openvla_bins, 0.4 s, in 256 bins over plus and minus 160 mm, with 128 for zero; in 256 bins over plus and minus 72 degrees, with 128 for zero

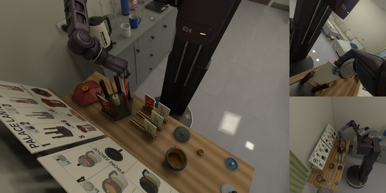R -89 -89 583, 12 54 84, 99 1 -15, 0, tips 13 32 104, 20 44 106, 5 44 105, -9 36 47, -18 35 43. Base. Camera 732, 1 -54 -84

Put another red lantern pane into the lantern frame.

127 157 173 128 128 128 0 128 128 128 128 128 128 128 128 128 128 128 128 128 128 128 128 128 128
